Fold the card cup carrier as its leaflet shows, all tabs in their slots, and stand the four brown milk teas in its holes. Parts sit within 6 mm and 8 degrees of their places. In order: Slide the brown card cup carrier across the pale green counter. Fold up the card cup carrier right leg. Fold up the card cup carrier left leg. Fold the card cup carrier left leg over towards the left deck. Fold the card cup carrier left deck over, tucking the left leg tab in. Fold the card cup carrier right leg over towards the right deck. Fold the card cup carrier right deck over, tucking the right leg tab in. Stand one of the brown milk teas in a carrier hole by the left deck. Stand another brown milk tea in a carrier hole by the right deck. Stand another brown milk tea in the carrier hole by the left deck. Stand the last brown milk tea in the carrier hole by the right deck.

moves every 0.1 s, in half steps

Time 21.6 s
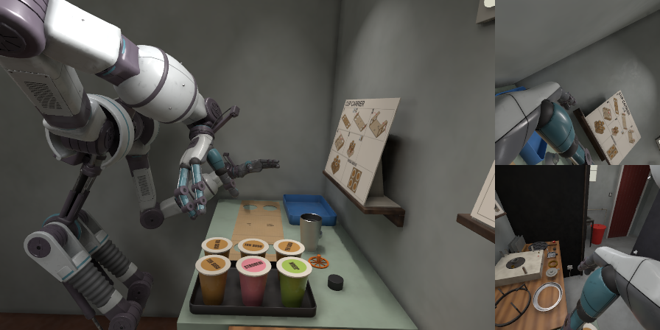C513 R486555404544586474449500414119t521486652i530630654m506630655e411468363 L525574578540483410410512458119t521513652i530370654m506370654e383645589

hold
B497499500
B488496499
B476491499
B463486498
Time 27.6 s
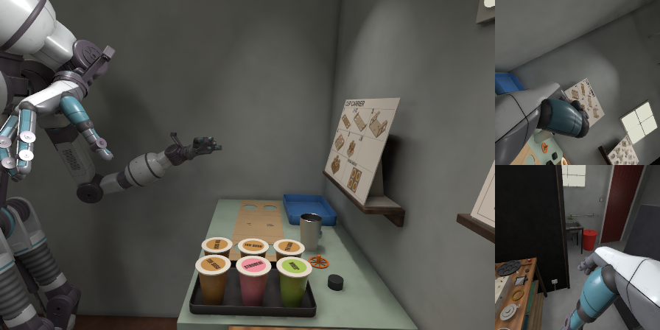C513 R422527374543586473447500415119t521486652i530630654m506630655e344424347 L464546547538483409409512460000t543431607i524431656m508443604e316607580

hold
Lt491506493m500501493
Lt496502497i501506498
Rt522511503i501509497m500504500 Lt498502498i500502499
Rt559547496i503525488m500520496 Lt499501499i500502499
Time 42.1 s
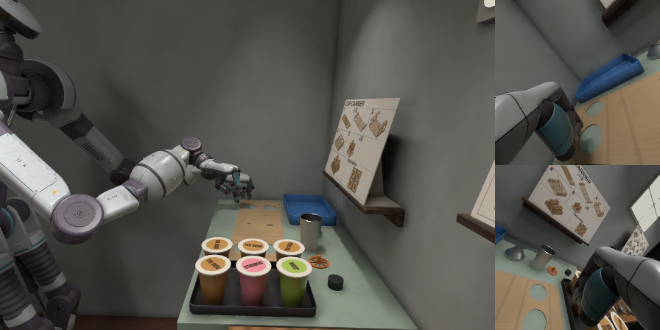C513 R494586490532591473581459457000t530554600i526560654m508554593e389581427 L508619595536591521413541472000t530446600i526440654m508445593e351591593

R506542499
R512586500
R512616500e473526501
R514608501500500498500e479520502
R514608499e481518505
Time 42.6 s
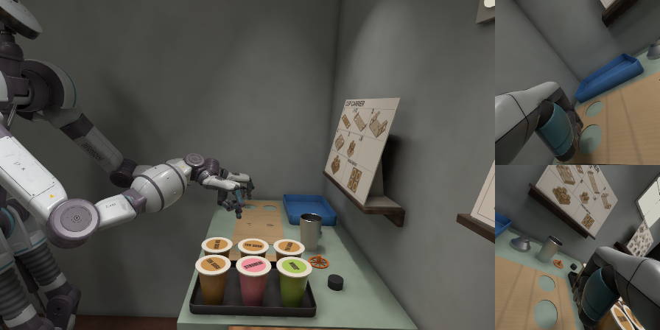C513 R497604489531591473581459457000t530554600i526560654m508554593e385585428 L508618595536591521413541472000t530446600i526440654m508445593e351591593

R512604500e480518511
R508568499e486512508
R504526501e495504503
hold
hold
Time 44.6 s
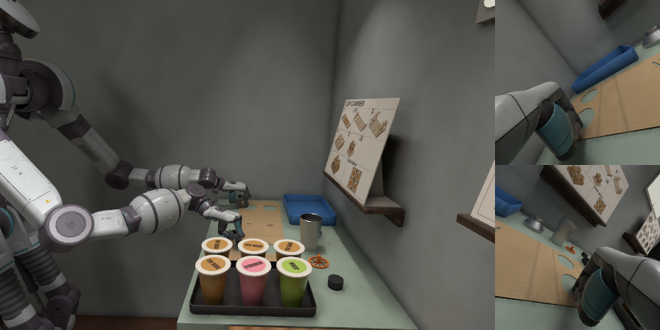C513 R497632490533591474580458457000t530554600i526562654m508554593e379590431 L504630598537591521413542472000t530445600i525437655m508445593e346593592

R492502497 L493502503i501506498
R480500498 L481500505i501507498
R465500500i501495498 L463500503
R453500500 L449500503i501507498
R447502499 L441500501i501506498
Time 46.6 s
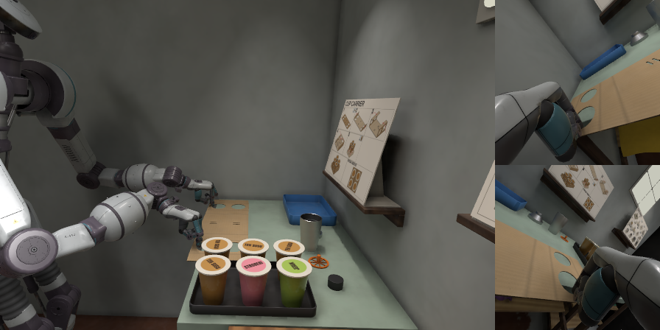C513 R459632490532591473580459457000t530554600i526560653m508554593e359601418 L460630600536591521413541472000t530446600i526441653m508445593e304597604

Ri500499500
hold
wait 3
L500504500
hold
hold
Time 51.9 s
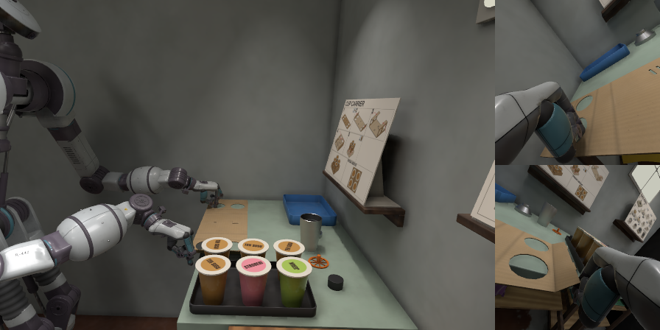C513 R456634465534593484583462460000t530552601i526559653m508554593e348598390 L468630595535591523415542467000t530448601i528454647m508445593e313601596

R503504527504500501500t500502499i500501500 L499540484i501505497
R504498521504500501500t500502499i499501500 L499542484i501503498
R504490513504500501500t500502499 L501544486t500499500i500501499
R506486511504500501500i499502501 L503546486i500501500
R506482511504500501500 Lt500499499i500501501
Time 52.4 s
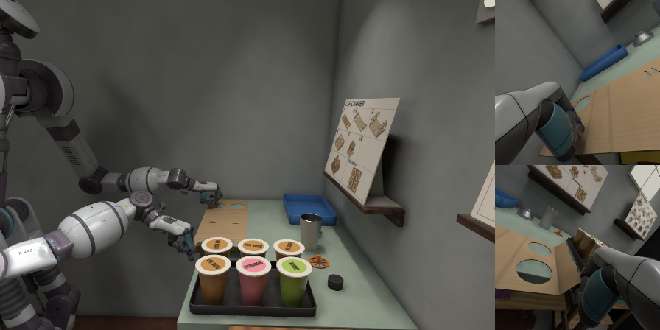C513 R456632469534593487583464458000t529554600i526560654m508554593e348599393 L467630594536590523415542467000t530446600i528451649m508445593e313602595

R507486516504500501500i500501500 L503548482i500500501
R508492522504500501500e509500508 L506548481i500500501
R509496526504500501500i499500500 L509548481i500500499
R509498528i499502501 L509548481i500501499
R506502521 L507550483i500499500
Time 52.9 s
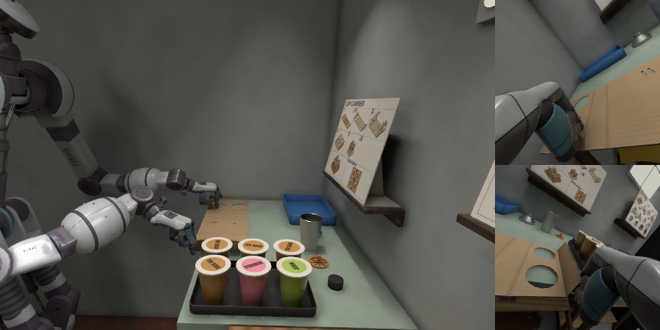C513 R456629473534593490583465456000t530555600i525563655m508554593e350599396 L467630592536590524416542467000t530446600i527445652m508445593e313602593

R506504513i500497499
Ri501494498 Li499498501
Ri501494498
Ri501495498 L510548490
Li500501499
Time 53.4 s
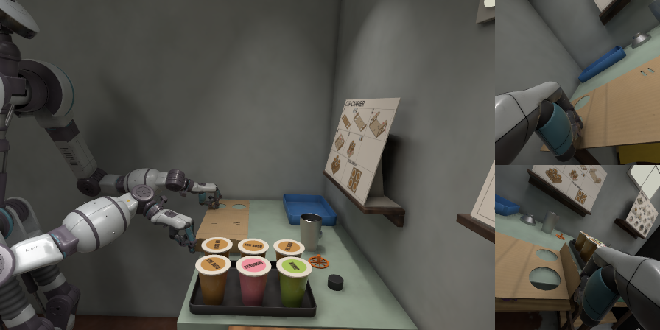C513 R456629474534593491583465456000t529554600i526559654m508554593e350599397 L467630591536590524416543467000t530446600i526441653m508445593e312603592

R507502507 Li500502499
R506498509i500499500
R506498509 Li500499500
Li500501499
Ri500498499 Li500502499
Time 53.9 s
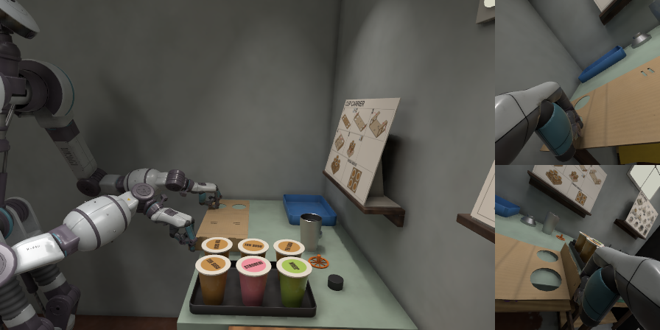C513 R456628475534593491583465456000t529554600i526559654m508554593e350600397 L467630591537590524416543467000t530446600i526440653m508445593e312603592

Li501508497
Li502509497
R506502503i500499500 Li501505498
R502488502501500496500 L504544491497504506500i501507497
R504474503503500494500 L501542492i501508497
R515470507503496494500e510494492 L501538496i502513495
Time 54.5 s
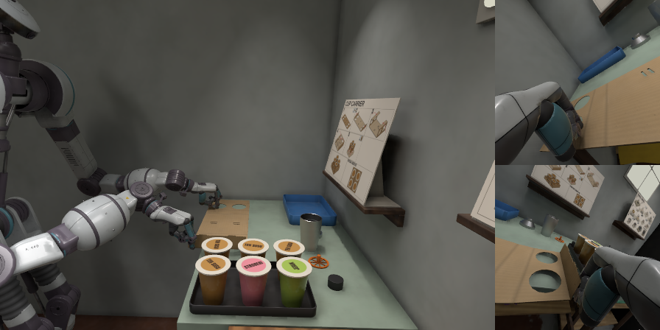C513 R455625475537593492582464456000t529554600i526559654m508554593e350600397 L467630591537590523416543468000t530446600i526441653m508445593e312603593

R528476513503494494500e519490497 L502536500499502506500i502511496
R534490524503494496500e521492506 L504530501i503514494
R530504534503492496500 L502526498i503515493
R523516541503492496500 L499524494
R512528545505492497500i501495498 L500524488i500514493
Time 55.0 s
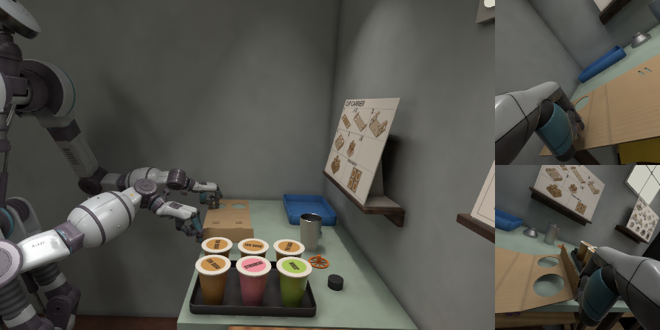C513 R462622479541591495582461459000t530555600i525566655m508554593e354598397 L467630592536590523415542468000t530446600i527444652m508445593e312602594

R506536546507492497500 L500520490i503516493
R500540545506490499500i501491498 L500518488
R497542540506492503500i502488497 L501516484i503515493
R498536536i503482494 Li503516493
R499532526503494507500i503480494 L502514480i503514493
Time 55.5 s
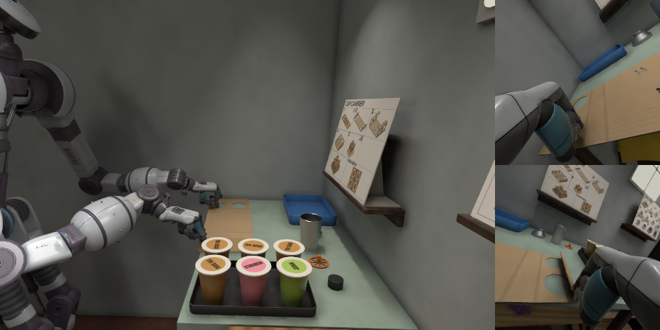C513 R463628486542591500584462461000t530555600i525565655m508554593e353600401 L467630592535590524415542468000t530447600i526442653m508445593e312602594

R501524508i503485494e504498499 Li503515493
R500518502i501492497 L498514489i502513494
Ri501494497
R498516502497500504500i501495498 Li502510495
R497516504 Li502509495
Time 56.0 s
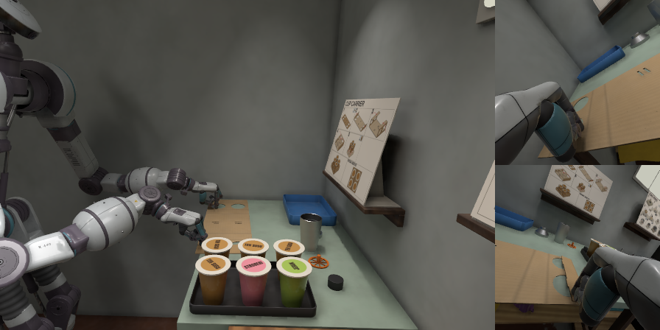C513 R463629487540591501585463462000t530555600i527555652m508554593e354600401 L467630591535591523415541468000t530446600i527447651m508445593e313602594

R497516504495500503500 Li502509496
R496514509491498503500i501496499
R497510526483500503500
R498508542477504506500i500495498 Li501507496
R500504555475504506500i500494498 Li501506497
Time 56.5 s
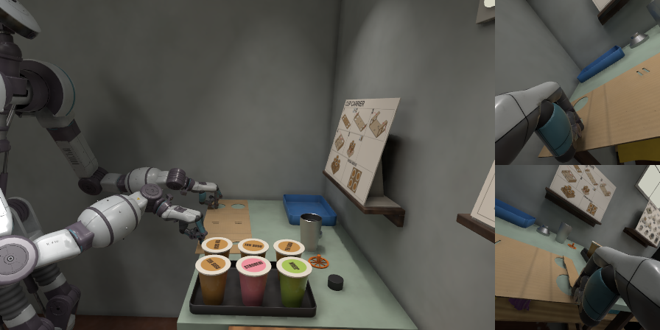C513 R463629491539592491585461465000t529555600i526558653m508554593e357600408 L467630591535591523415541468000t530446600i527446652m508445593e312602594

R503504551475504506500e536496570 Li501507497
R507498538481506505500i500501500e532492559 Li501506497
R516494523489506504500i500502501e529492544
R530500505e520492522 Li501505497
R541508489i500502501e518490503
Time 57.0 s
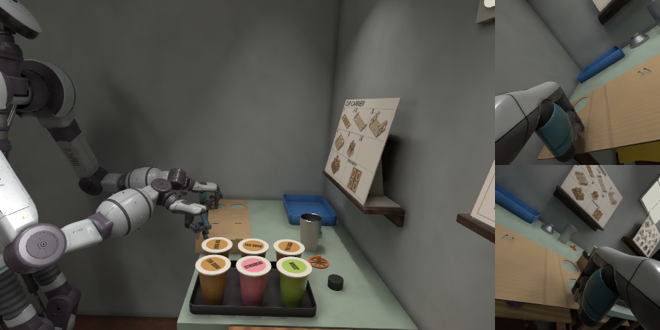C513 R466629498535591477585459467000t529554600i526559653m508554593e364599420 L467630591535591523415541468000t530446600i527448650m508445593e313602594

R536512478i500501500
R526514478
R511512486
Ri500499500 Li501505498
Ri500498499 Li501506498
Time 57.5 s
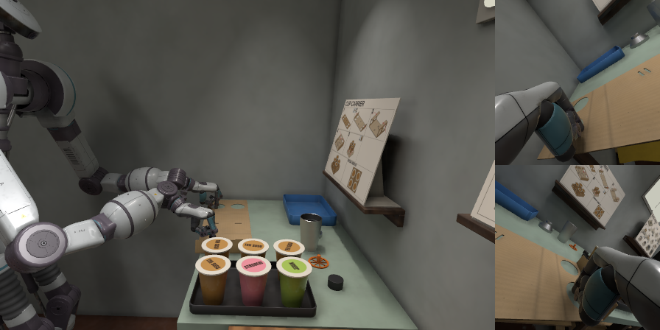C513 R471630494535591478585459467000t530555600i526560653m508554593e366597419 L467630591535591523415541468000t530446600i527448650m508445593e312602594

Ri500499500
hold
Li501505497
Li501505497
R502506502i500499500 Li500502499
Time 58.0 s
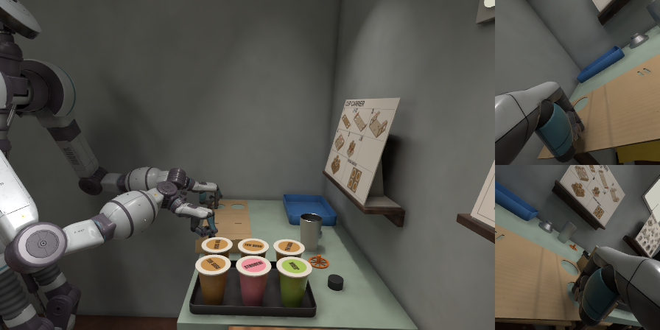C513 R471630494535591478585459467000t530555600i526560654m508554593e366597419 L467630591535591523415541468000t530446600i527448650m508445593e312602594

Li500501499
hold
hold
R498504487496488501500 L495508503500492502500i500503499e499506492
R494506475493476503500 L491506504500486502500e500512478
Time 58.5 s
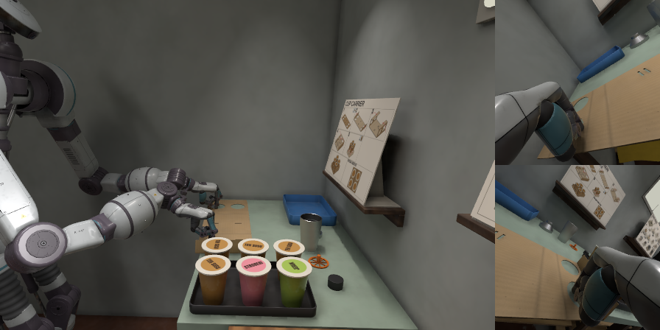C513 R471631495535591478585459467000t529555600i526560654m508554593e365597418 L467630591535591523415541468000t530446600i527447650m508445593e312602594

R492506464491468504500 L494506487500488500500i500504498e504514468
R492502464493468505500 L498506465502494500500e506514467
R492504466491468504500 L503506452
R492506466493470505500 L504506454i500502499
R489504459495480503500 L506506456i500503499
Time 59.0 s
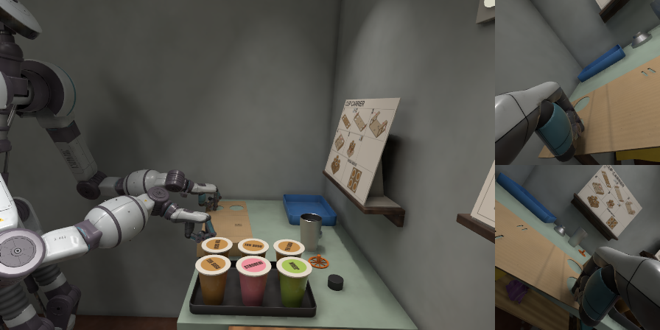C513 R469631486538590480592461496000t529555600i526560654m508554593e364593398 L467630584534591525417541462000t530446600i528450649m508445593e314605586

R484506452e482484442 L505506460
R480506452e479488449 L502506468
R480506452e478490453 L500506478
R482506456e479492458 L500508490
R485506459
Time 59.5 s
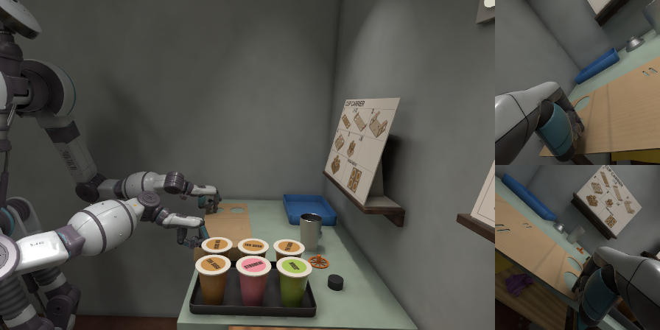C513 R465631475538590481592461500000t529555600i526560654m508554593e359590386 L467630577534591525417541462000t530446600i527449650m508445593e315607582

R489506470
R494506479i500498499 L500506500
R496506489
Li500502499
Ri500499500
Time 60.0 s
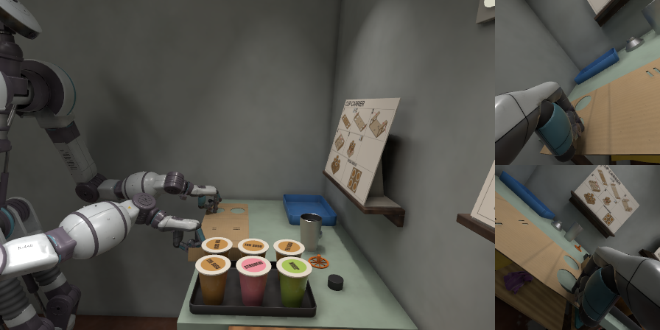C513 R463631470538590481592461500000t529554600i526560654m508554593e357589381 L467630577534591525417541462000t530446600i527449650m508445593e316607582

Ri499500500
hold
Ri500499499 L500506500e498504489
Le496512469
Ri500498499 Le493518450
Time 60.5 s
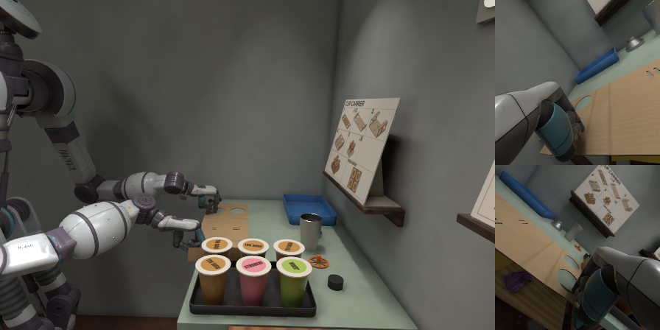C513 R463631470538590481592461500000t529554600i526560654m508554593e357589381 L468630577534591525417541462000t530446600i528449650m508445593e315608580

Ri500499500 Li500501499e492518444
hold
hold
hold
R504506511502514498500 L505494507500504500500i500502499
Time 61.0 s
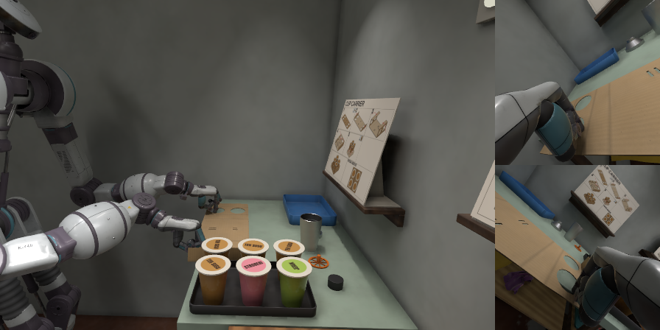C513 R463631470538590481592461499000t529554600i526560654m508554593e357589381 L468630577534591525417541462000t530446600i528449649m508445593e314610573

R510506524507528497500 L507484518500506500500
R514506535509534497500 L487480548498506502500i500501500
R514506537509536497500e515530588 L460484576494504501500i498493504
R512504535507536497500 L442486595492502501500i498491505
R510504534507534497500i500498499 L442486595492502501500i499493503
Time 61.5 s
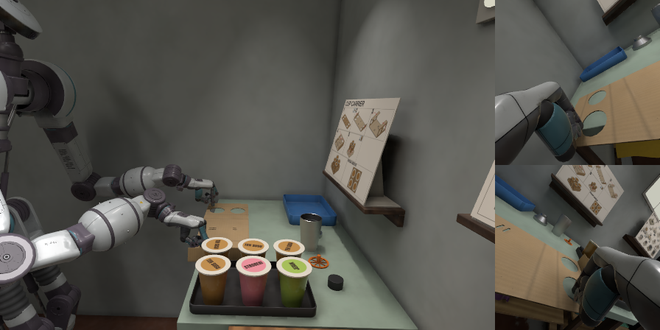C513 R466631477535591477586460470000t529554600i526560654m508554593e359596399 L460625592534592520415539464000t530446600i526441653m508445593e308606585

R508504522504522499500 L458492598490502500500
L474502599490502500500
L490514590
R502504502i499500500 L498522569
R504506509i500501500 L498530542
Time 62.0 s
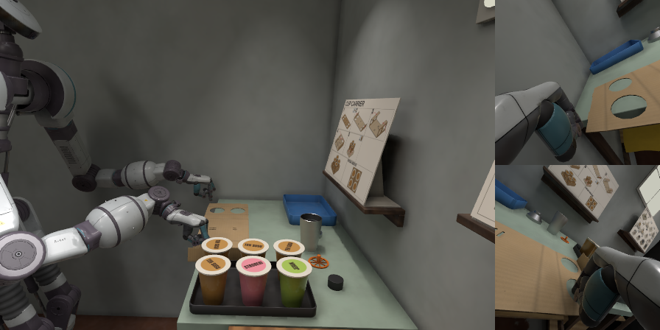C513 R467631479534591476584460464000t529554600i526559653m508554593e360598406 L456627613534593515415537463000t530446600i526441654m508445593e300599600

R507510516 L498532520
R505516519i500500499 L499532504
R503520519i500501500 L501530496e497506491
R501526518i500499499 L502520486e500506490
R501530518500500502500 L501512482e500508488
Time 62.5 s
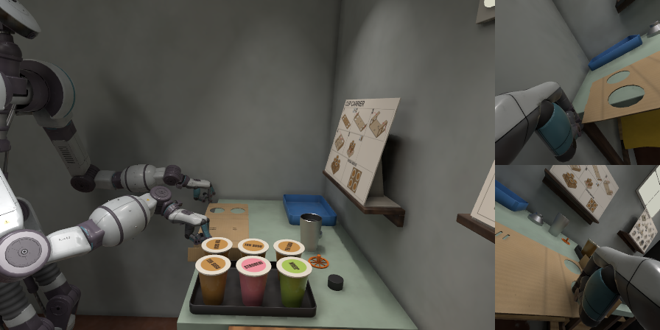C513 R467632483535591476583458463000t529554600i525562654m508554593e361598410 L456633612534593515415538463000t530446600i526441654m508445593e299600599

R501534518 L504504478498498500500e501508486
R501538516 L504502478496500501500e502506490
R503540517i501495498 L507492481494500501500e503502496
R505542517 L509486483494502501500
R505542517i501492497 L511480482494502499500i501505498
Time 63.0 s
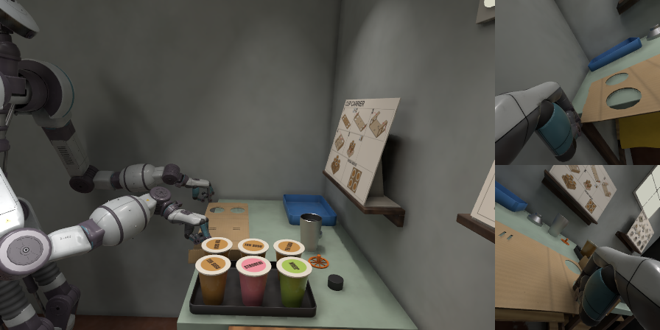C513 R467632484536590475582457463000t530555600i525566655m508554593e361599412 L454631610534593513415536461000t530446600i525435655m508445593e299600598

R507542519 L510480479494502501500i501507498
R506544523i502490496 L511488472494500501500
R507544528 L513492464494502501500i501509497
R508544532i502489496 L512498455
R508544534i502488496 L514498454i503518495
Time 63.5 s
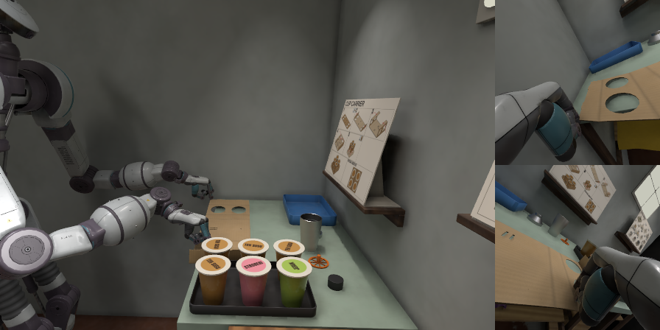C513 R467633485536590474581456462000t530555600i524573657m508554593e361599413 L454628608534594510416535459000t530446600i523422658m508445593e300601598

Ri502487496 L514504458i504524493
Ri503483495 L515506462i505529492
R507540528i503481495 Li505531491
Ri503479494 Li505529490
Ri504478493 Li503519493
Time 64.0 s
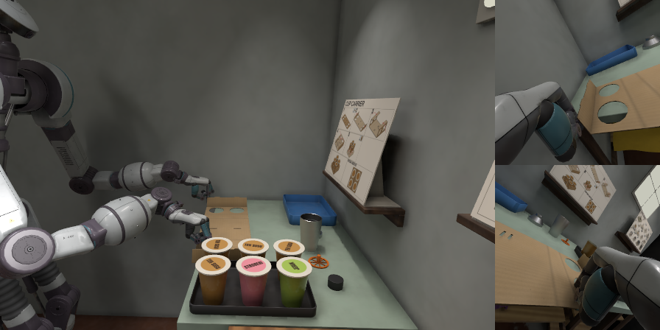C513 R467633486536589474581456462000t530555600i523575657m508554593e361599415 L455628602534594509415535460000t530446600i527447651m508445593e300602596

Ri504476493 L509510497500502500500i502511495
Ri504475492 L508504499i501507497
Ri504475492
Ri505474491 Li501507497
R504540509503492509500i505473491 L504494503500498500500i501507497
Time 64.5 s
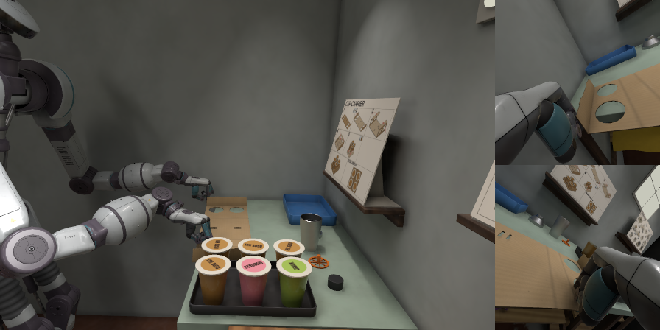C513 R468633486537589474581456462000t530555600i524572657m508554593e361599415 L455628602534593508415535460000t530447600i527445652m508445593e300602596

R514540502503490509500i505472490 L499478508498494498500
R515540495502490511500i504472489 L503470507i501507497
R512540492502492511500i503473489e503496482 L514474501499500496500i501506498
R506540489i505474489 L530480489499504496500
R503540486i505475489 L538488479497508495500i501505498
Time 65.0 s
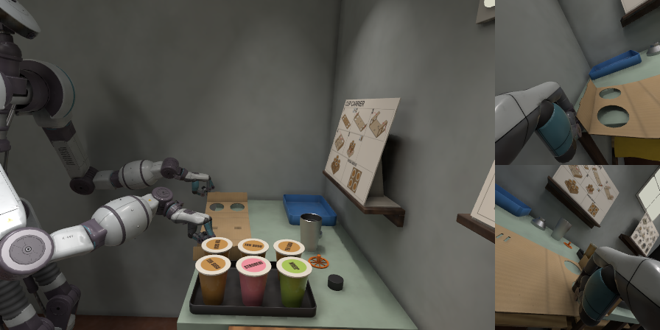C513 R470632485538590477583456466000t530555600i525563655m508554593e362598411 L457621603538592507417537458000t530447600i527447651m508445593e300602596

R500536488i505474488 L541492467497508495500i500502499
R498532487i505474488 L536500460497508495500i500500501
R496530491i505474487 L529510454497508495500i500501500
R495526495i505476488 L523520451497510495500
R496524499 L515530452496508497500
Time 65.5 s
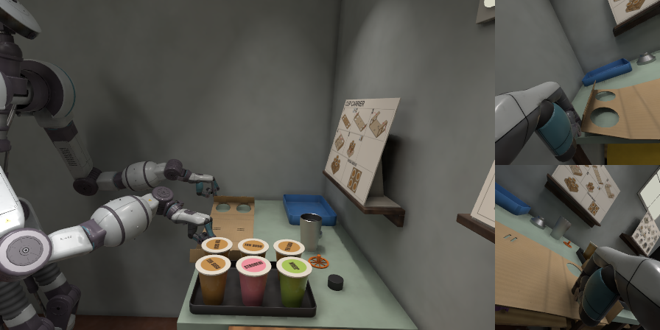C513 R471631483537590477584457466000t529555600i526558653m508554593e362597409 L463622595542591503416539463000t530446600i525434655m508445593e305603594

Ri505478489 L510536455494508499500i502509497
R497522506 L504536466494506501500e497502495
L503532482i501508497e500498502
R493520503i504481490 L500530490497502504500e502498502
L501526496497502506500i501507498e504498501
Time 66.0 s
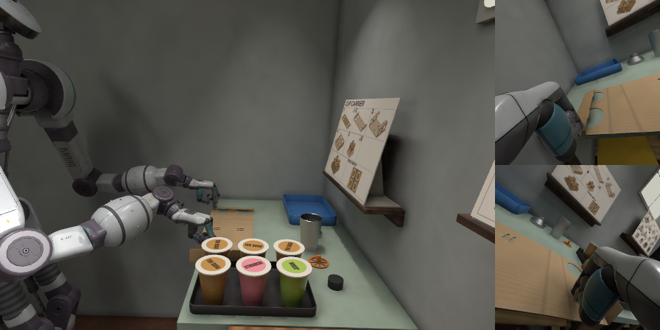C513 R471631483536591477584458466000t529554600i527555652m508554593e362597409 L464628589541591498414538464000t530446600i526442653m508445593e305603593

R495520503 L500520498499502506500e504498503
R495520505i503485492
Ri503486493 L500516498502500502500i501504499
R495518505i503487494
Ri503487494 L500516498504500503500i500503499
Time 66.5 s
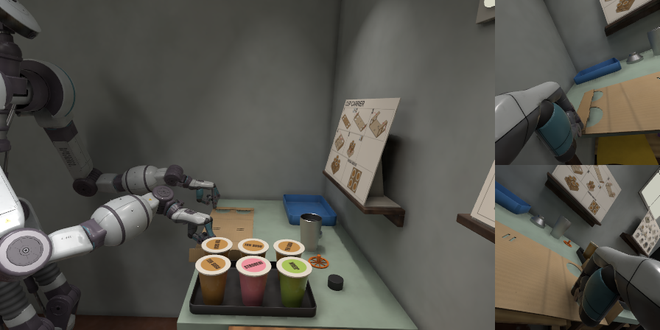C513 R470631483535591477584459466000t529554600i527555652m508554593e362597409 L464629589540592499414537465000t530446600i526442653m508445593e306603593

Ri503487494 L501516496504500503500
Ri502487494 L501514484511498504500
R499518504i502488495 L500510467520498504500i500503499
Ri502489495 L501508451526496505500
L500506445526496505500
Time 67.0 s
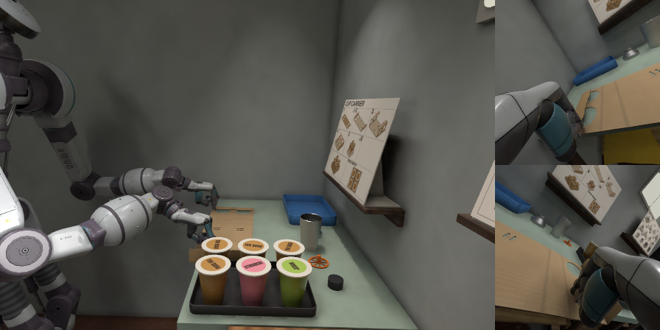C513 R470631483535591477585459466000t529553600i529556652m508554593e362597409 L464628583539591512414540469000t530446600i526441653m508445593e307606586

Ri500488494 L505504452521494506500
L510498465515494505500i500499500
Ri500489495 L523498484
Rt501502499i500491496 L538504503504498503500
Rt501502500i500494497 L542510518i500498501e541492511
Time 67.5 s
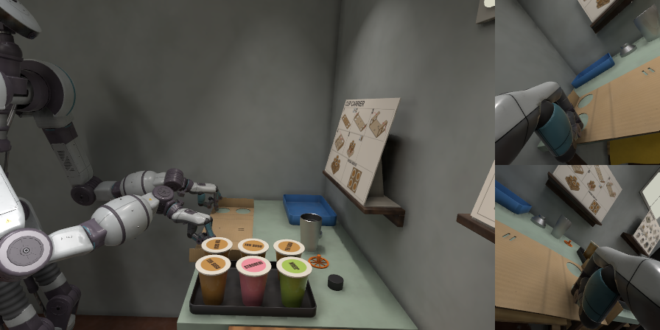C513 R470631483535591478585459466000t529552601i527555652m508554593e362597409 L469628578536591522414541469000t530446600i526441653m508445593e313609576

L532516524e528492515
Rt500502500i500495497 L518516522i500499500
Ri500496498
Ri500497498
Ri500498498 Li499499500
Rt500501500i499498498
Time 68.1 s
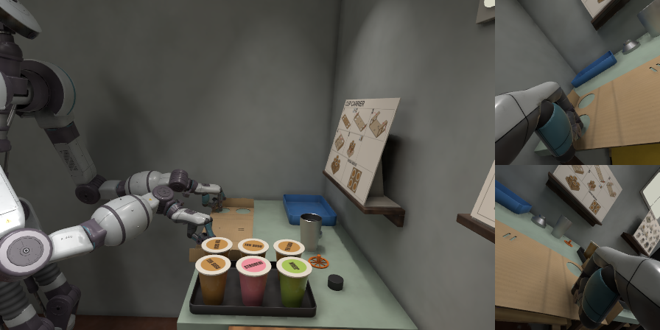C513 R470632483535591478585459466000t529551601i526556652m508554593e362597409 L472629581535591522414541469000t530446600i526441653m508445593e317608578

Ri499499498
Ri499500498
Ri499500499 L502506500
Ri499501499
Ri499498498 L502506500
Ri499499498
Ri499499498
Ri499499498
R496516497498498502500i499500498 L497504504502504500500
